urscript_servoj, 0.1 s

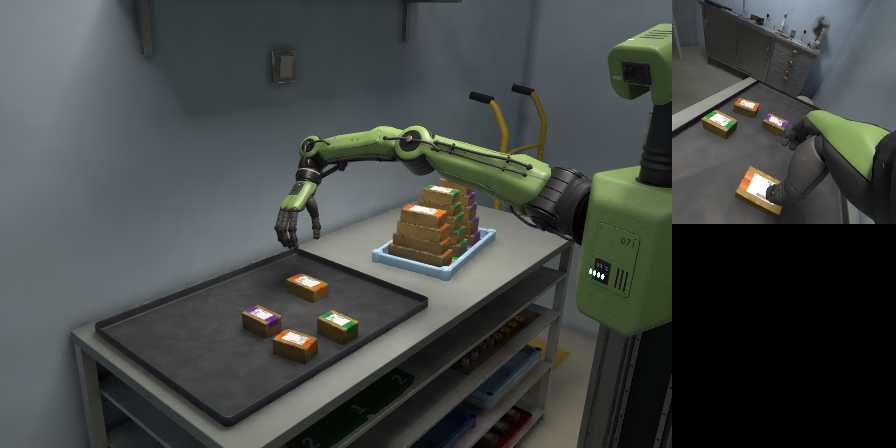R joints -50 106 30 84 98, 370 -652 914, -8 21 -97, 93 36 0, 65, tips 15 8 124, 21 88 125, 4 89 125, -12 90 121. Torso joints 563. Base. Camera 958 555 1438, -46 -82 -34, -88 48 2
servoj([-0.8775, 1.8547, 0.5285, 1.4585, 1.7062])
rq_move(82)
set_thumb([0.015, 0.008, 0.124])
set_index([0.021, 0.088, 0.125])
set_middle([0.004, 0.089, 0.125])
set_ring([-0.012, 0.090, 0.121])
set_torso([0.563])
set_base([0.000, 0.000, 0.0000])

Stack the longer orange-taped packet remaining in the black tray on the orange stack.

servoj([-0.8925, 1.8107, 0.6405, 1.3130, 1.6467])
rq_move(68)
set_thumb([0.015, 0.004, 0.124])
set_index([0.021, 0.089, 0.125])
set_base([0.000, 0.000, -0.0002])
